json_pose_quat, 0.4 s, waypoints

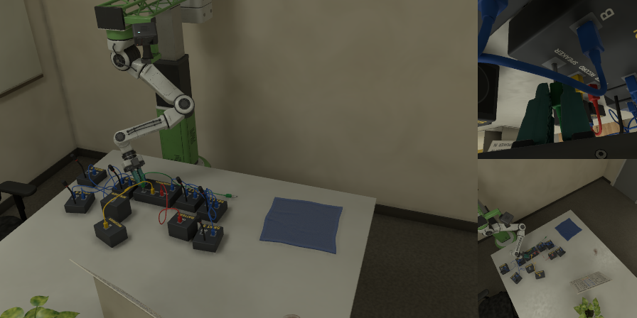R 613 174 99, 32 54 -78, -86 51 0, 14. Base. Camera 2154 1287 1314, -80 -32 -51, -35 94 -3
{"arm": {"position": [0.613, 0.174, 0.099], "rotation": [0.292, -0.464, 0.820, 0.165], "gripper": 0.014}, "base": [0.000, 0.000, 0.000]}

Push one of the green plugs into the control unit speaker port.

{"arm": {"position": [0.613, 0.175, 0.090], "rotation": [0.288, -0.467, 0.820, 0.162], "gripper": 0.000}}
